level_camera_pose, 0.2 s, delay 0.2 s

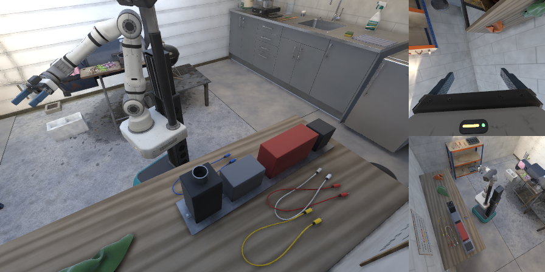R -733 390 632, -32 22 -92, 93 -12 -35, 110. Base. Camera 1596, -3 69 72, 100 4 0
R317597408468522408593488465110 B500500500

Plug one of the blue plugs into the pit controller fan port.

R317598408 B504501542
